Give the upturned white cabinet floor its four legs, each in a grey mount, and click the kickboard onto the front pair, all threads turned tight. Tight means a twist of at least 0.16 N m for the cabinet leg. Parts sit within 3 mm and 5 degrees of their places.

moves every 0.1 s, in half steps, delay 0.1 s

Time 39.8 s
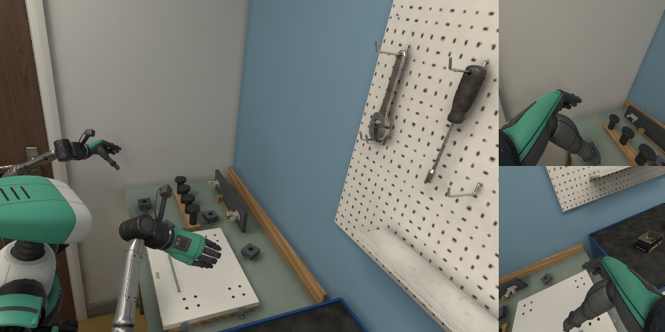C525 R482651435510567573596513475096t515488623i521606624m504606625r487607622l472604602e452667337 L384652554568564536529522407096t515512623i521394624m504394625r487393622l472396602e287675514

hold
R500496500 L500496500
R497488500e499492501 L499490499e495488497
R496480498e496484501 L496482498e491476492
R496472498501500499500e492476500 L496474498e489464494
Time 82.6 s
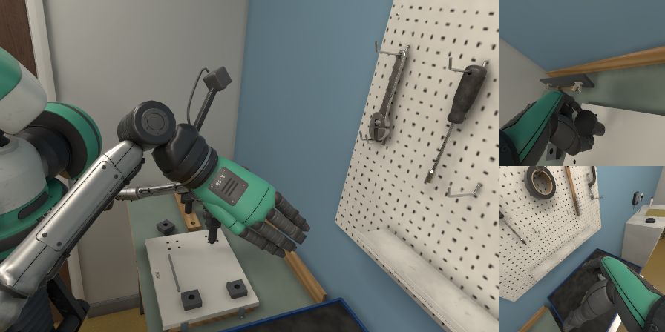C525 R516568357540567562577513437096t515488623i521606624m504606625r487607622l472604602e434582288 L488680500500600500459500409031t515486624i514423625m506455562r490457556l478458551e394653488

L549492407
L548492409
L548494409498502499500e563502459
L549494407
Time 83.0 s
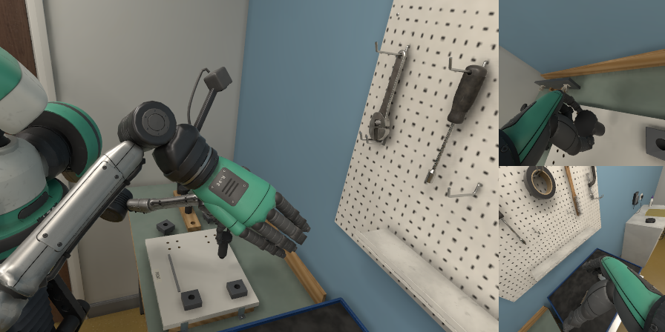C525 R516568357540567562577513437096t515488623i521606624m504606625r487607622l472604602e434582288 L499678480500600500459500409031t515486624i514423625m506455562r490457556l478458551e408655479

L549494410t500479497
L547494413
L542496420
L529508445
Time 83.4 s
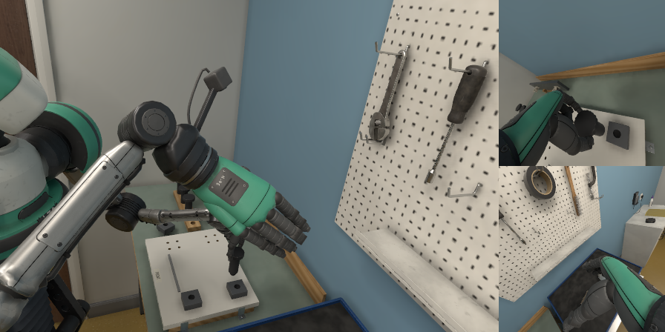C525 R516568357540567562577513437096t515488623i521606624m504606625r487607622l472604602e434582288 L509678460500600500458500409031t514486624i514424625m506455562r490457556l478458551e421654468

L515520472
L504516491
hold
hold
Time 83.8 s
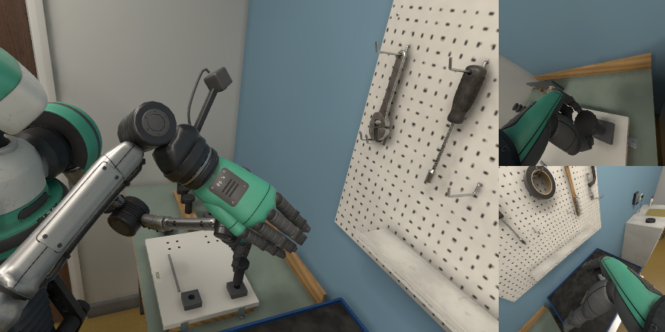C525 R516568357539567562577513437096t515488623i521606624m504606625r487607622l472604602e434582288 L513680454500600500458500409031t514486624i514424625m506455562r490457556l478458551e425654462

hold
hold
L500500500
L497504500501500498500
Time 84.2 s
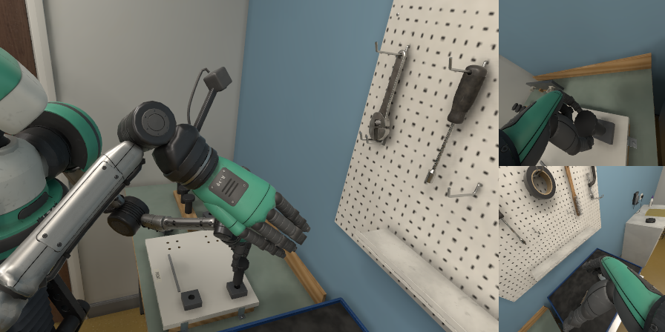C525 R516568357539567562577513437096t515488623i521606624m504606625r487607622l472604602e434582288 L512680454500600500458500409031t514486624i514424625m506455562r490457556l478458551e425654462

L494508501501500496500
L496510502501500496500
L499510502
L500508500
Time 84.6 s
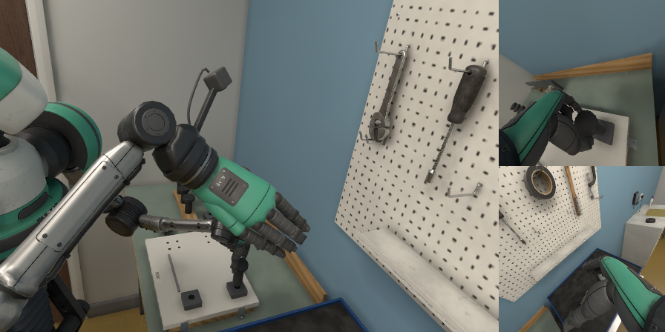C525 R516568357539567562577513437096t515488623i521606624m504606625r487607622l472604602e434582288 L512682455503600500458501409031t514486624i514424625m506455562r490457556l478458551e423655463

L500508500
L500508500
L498508499
L498504499
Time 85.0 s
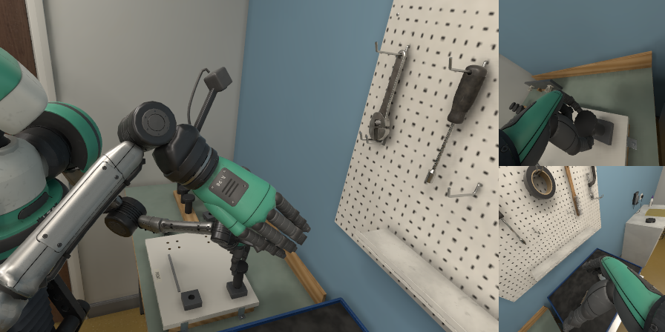C525 R516568357539567562577513437096t515488623i521606624m504606625r487607622l472604602e434582288 L512684455503600500458501409031t514486624i514424625m506455562r490457556l478458551e423655463

hold
hold
L500504500500502500500
L500502500500522500500
L500498500502550501500
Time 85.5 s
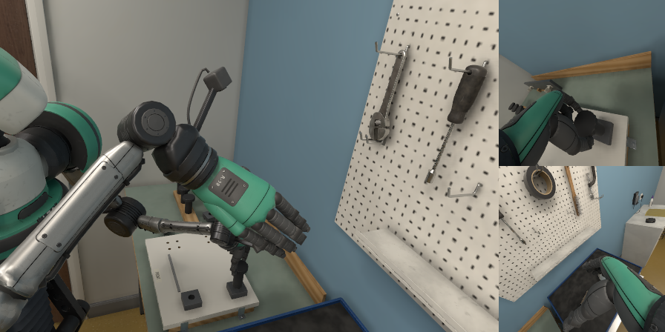C525 R516568357539567562577513437096t515488623i521606624m504606625r487607622l472604602e434582288 L512684454503600500456502410031t514486624i514424625m506455562r490457556l478458551e422655463

L500498500502576501500
L502498501500594500500
L502498501500602500500
L501496498500604500500
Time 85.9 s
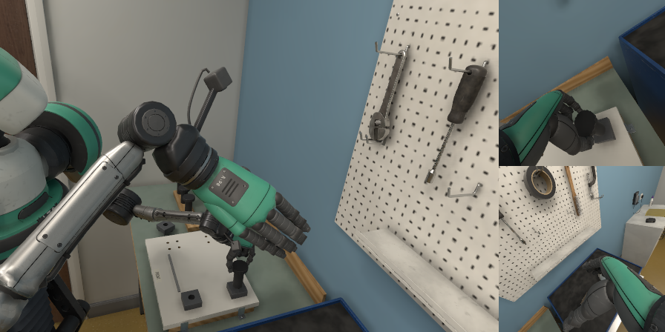C525 R516568357539567563577513437096t515488623i521606624m504606625r487607622l472604602e434582288 L512685454501600500413501451031t514486625i514423625m506455562r490457556l478458551e415654475

L502496497500604500500
L502496497498604499500
L501498498498604499500
L500498497498604499500
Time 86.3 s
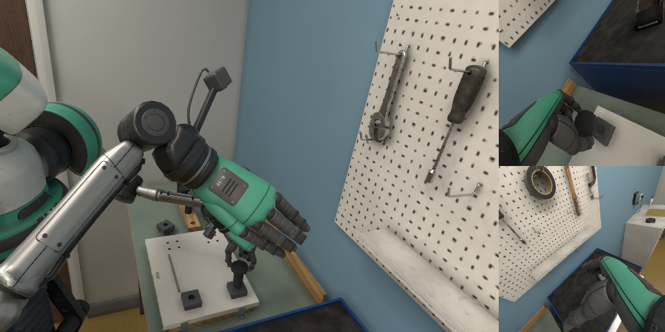C525 R516568357539567562577513437096t515488623i521606624m504606625r487607622l472604602e434582288 L512685454500600501403500526031t514486625i514423625m506455562r490457556l478458551e412646492

L500498497498604499500
L500500497497604500500
L500500497497606500500
L498500496497606498500
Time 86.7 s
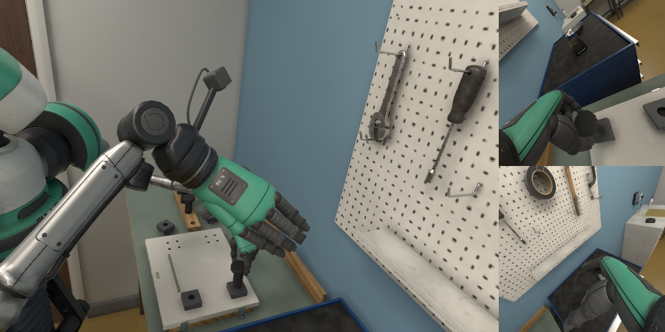C525 R516568357540567562577513437096t515488623i521606624m504606625r487607622l472604602e434582288 L512685453499600501449499586031t514486625i514424625m506455562r490457556l478458551e421638497

L497502498497604498500
L497502498498604499500
L495502497501602498500
L495502497501588498500
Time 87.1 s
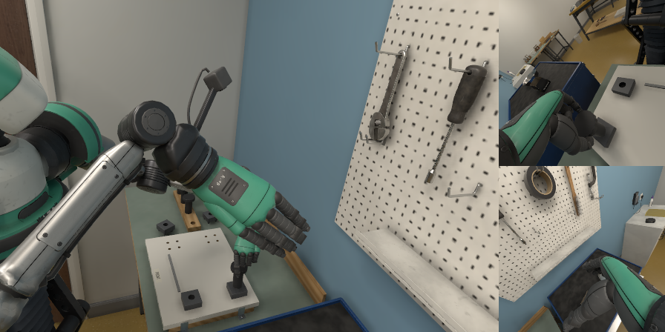C525 R516568357540567562577513437096t515488623i521606624m504606625r487607622l472604602e434582288 L512685453500600500525500597031t513486625i514424625m506455562r490457556l478458551e438632487

L496504499500566500500t501485498i502514498
L498502503499536502500t500495500i500504500
L501500506500506503500t501500500i500499500
L502500504502472501500t500501500i500499500
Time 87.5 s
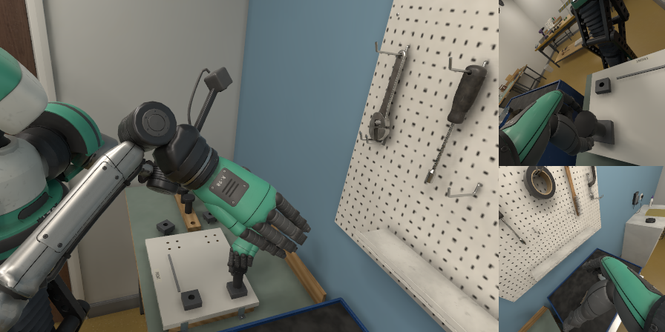C525 R516568357539567562577513437096t515488623i521606624m504606625r487607622l472604602e434582288 L511685454500600499560500580033t513487625i514423626m506455562r490457556l478458551e449626478

L500498500500444500500t500501500i500498500
L497498500499418502500t500502500i500498500
L499498502500402503500t501505500i500493500m500501502r500501502l500501501
L500494500502396501500t502509500i501489500m500501506r500502504l501502503
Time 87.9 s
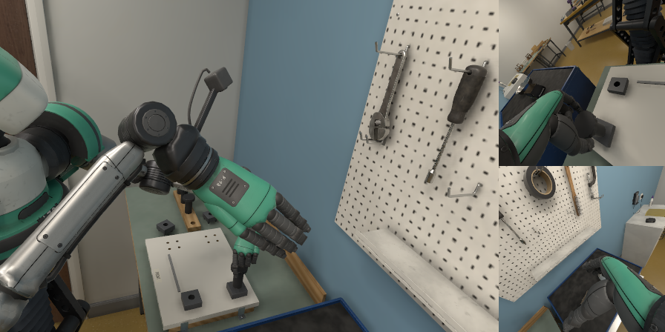C525 R516568357539567563577513437096t515488623i521606624m504606625r487607622l472604602e434582288 L512685454499600500518500598037t513490625i514420626m506455562r490457556l478458551e441631485

L501490498500394500500r501503505l501502506
L503492500500392500500t501503500m500500506r500501506
L502494501500394500500m500500506l500500502
L502496501500396500500m500500505r500499503l500500502
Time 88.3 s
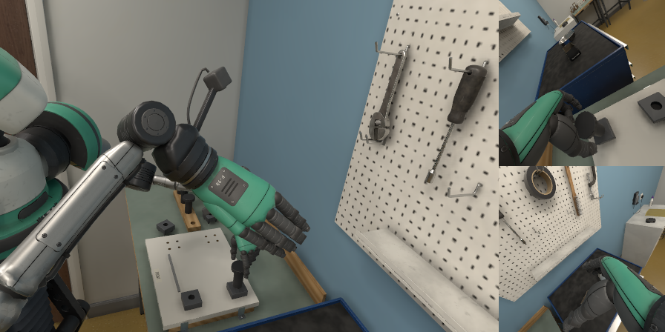C525 R516568357539567563577513437096t515488623i521606624m504606625r487607622l472604602e434582288 L512684453499600501443499582049t515497625i515410626m506456570r490460562l479461557e423637496

L503498502500396500500r500500502
L500500503500396500500r500500502
L499500502502396501500l501500501
L499500502502394501500
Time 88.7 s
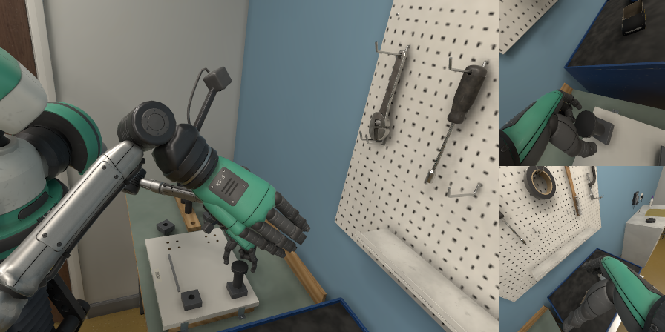C525 R516568357539567562577513437096t515488623i521606624m504606625r487607622l472604602e434582288 L512684454499600499402499518048t515497625i515410626m506456574r490459565l478461558e414641497

L498500499502394501500r500501501
L498500499503394502500t500496500i500504500l500500501
L500502500503396502500
L500502500503404502500t500496500i500504500
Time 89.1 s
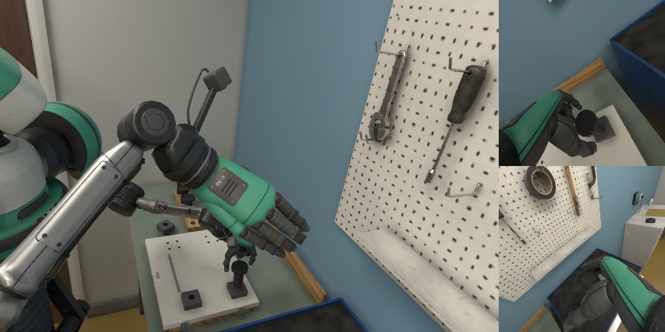C525 R516568357540567562577513437096t515488623i521606624m504606625r487607622l472604602e434582288 L512684454500600498418499443045t515495625i515412626m506456574r490460566l479461559e416651482

L500502500503418502500t500496500i500504500
L500500500503440502500i500504500
Lt500497500i500504500
L499498502502492501500t500497500i500505500
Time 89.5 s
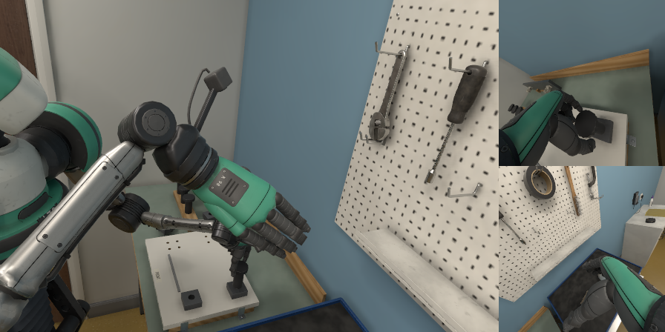C525 R516568357539567562577513437096t515488623i521606624m504606625r487607622l472604602e434582288 L512684454500600499458499409039t515491625i515417626m506456574r490460566l479461560e424653466

Lt500497500
Lt500497500i500505500
Lt500496500i500505500
Lt501500500i500502500
L501500498500516500500t501492499i501509498m500500499r500499498l500500499
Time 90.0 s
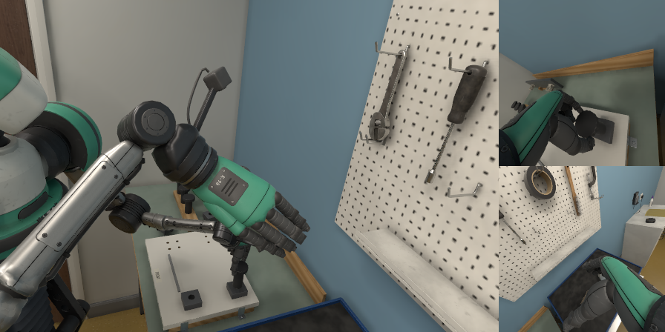C525 R516568357539567562577513437096t515488623i521606624m504606625r487607622l472604602e434582288 L512684455500600500459500409033t515488625i515422626m506456574r490460566l479461560e425653465

L503500500500542500500t501484498i502516497m500500497r500500497l501500497
L502500501500568500500t500479497i502520496r500500497
L500498500500592497500m500500497r500500497l501500497e457488585
L501498498500604497500t501478497i503521496m500500497r500500497
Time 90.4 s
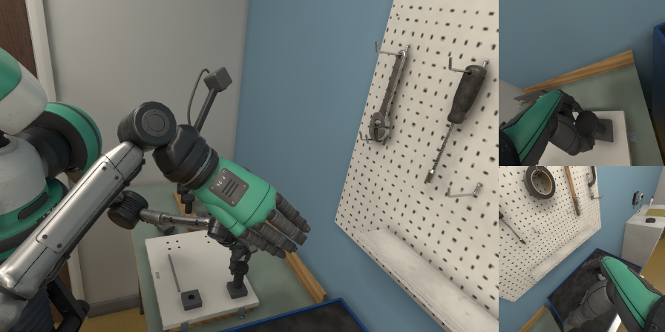C525 R516568357539567563577513437096t515488623i521606624m504606625r487607622l472604602e434582288 L512684454499600500435500424031t515487624i515424625m506456571r490460564l479461557e421653472

L503498500498608499500m500500497r500500497l500500498
L504498498498610499500m500500497r500500497l500500498
L502496497497610498500
L501496496497608498500m500500497r500499497l500499498
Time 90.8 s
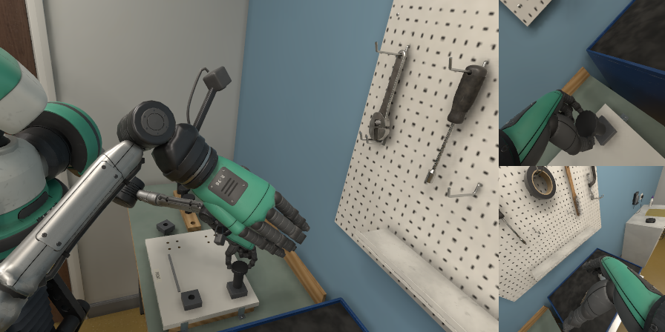C525 R516568357539567562577513437096t515488623i521606624m504606625r487607622l472604602e434582288 L513684454499600501400499494031t515486625i515424625m506456568r490460560l479461555e414646491

L500498497497604498500
L500498497497604498500m500500497l500499498
L500498497497606498500m500499498r500499499
L500498497497608498500
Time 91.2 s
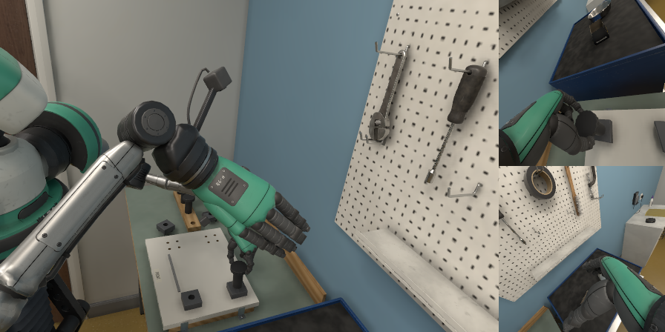C525 R516568357540567562577513437096t515488623i521606624m504606625r487607622l472604602e434582288 L512685453499600502426498567031t515486625i516424625m506456564r490459557l478460552e418637500

L498498496497610498500
L498498496498610499500r499499499l500499499
L497500498498610499500
L495500497497602500500
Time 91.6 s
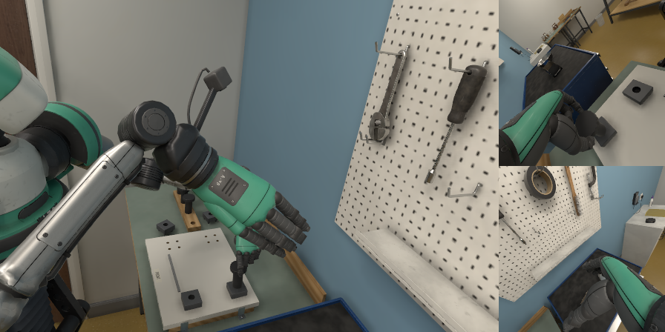C525 R516568357540567562577513437096t515488623i521606624m504606625r487607622l472604602e434582288 L512685454500600501497499600032t515487625i516424626m506455563r490458557l478459551e434633492

L495500497499586502500
L496500499500560500500t501488499i501511498
L498500503t500499500i500501500
L499498504500494503500t500501500i500499500
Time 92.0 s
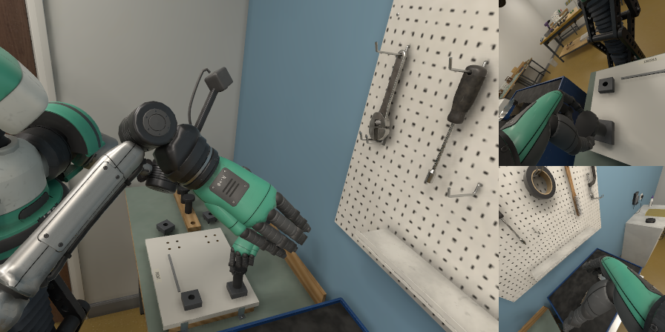C525 R516568357539567562577513437096t515488623i521606624m504606625r487607622l472604602e434582288 L512685454501600500556500583032t515487625i516424626m506455563r490458556l478458551e448626480

L499496502500464503500t500501500i500498500
L499496502499436502500t500501500i500498500
L499498502500410500500t500502500i500498500
L500498500500396503500t501507500i500491500m500501504r500502502l500501501
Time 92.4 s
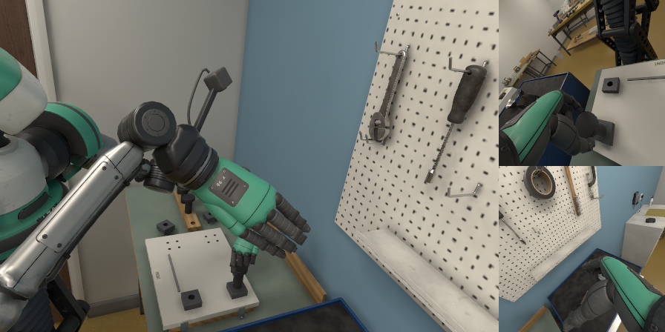C525 R516568357539567563577513437096t515488623i521606624m504606625r487607622l472604602e434582288 L512685454500600500536500593036t515489625i516422626m506455563r490458556l478458551e443629484

L501496498499392502500t501509500i500488500m500500506r500502506l501502505
L501498498500392500500t500506500m500500506l500501504e415514558
L501498498500392500500t500502500m500500506l500501503
L503498500500394500500m500501505r500500502l500500502e438518522
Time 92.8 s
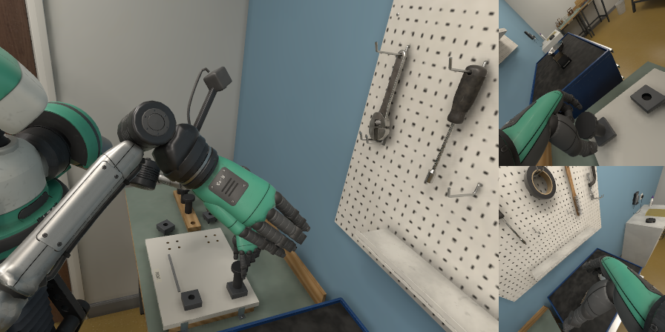C525 R516568357539567563577513437096t515488623i521606624m504606625r487607622l472604602e434582288 L512684453499600501459499591049t515497625i515410626m506456569r490460561l478460555e425635497

L502500501500394500500r500500502e449538493
L502500504500392500500m500500502r500500502l501500502
L499500504502390501500r500500502
L499500502503390500500r500500502l500500502e493554434
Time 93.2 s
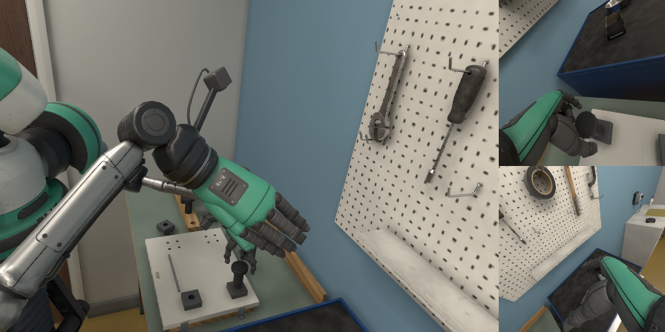C525 R516568357539567562577513437096t515488623i521606624m504606625r487607622l472604602e434582288 L512684454499600500406499534049t515497625i516409626m506457574r490460564l478460557e414641498

L498502499503390500500r500500502l500500502
L498502499502390501500t500497500i500503500
L498504499503390502500
L500502500503396502500t500497500i500504500
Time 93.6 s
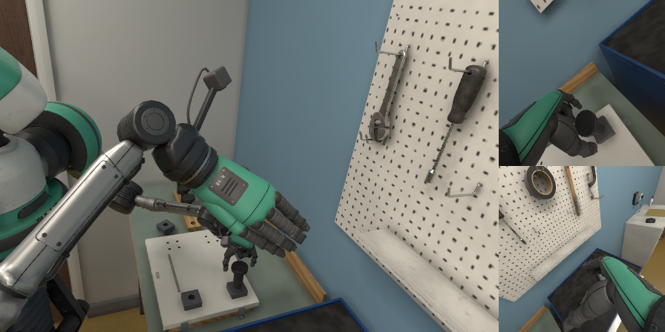C525 R516568357540567562577513437096t515488623i521606624m504606625r487607622l472604602e434582288 L512684454500600499411499455048t515497625i516410626m506456574r490460566l478460559e415652482

L502500501503414502500t500497500i500504500
L502500501503438502500t500497500
L500500500503468502500t500497500i500504500
Lt500497500
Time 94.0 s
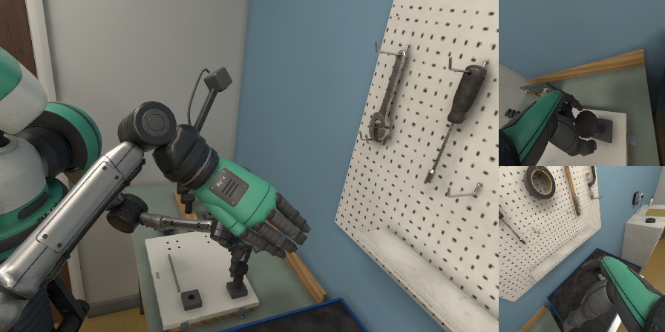C525 R516568357539567562577513437096t515488623i521606624m504606625r487607622l472604602e434582288 L512684454500600499455499410042t515493625i516415626m506456574r490460566l478460559e424654465

Li499504500
Lt499497500i499504500
Lt500497500i500504500
Lt500497500i500505500
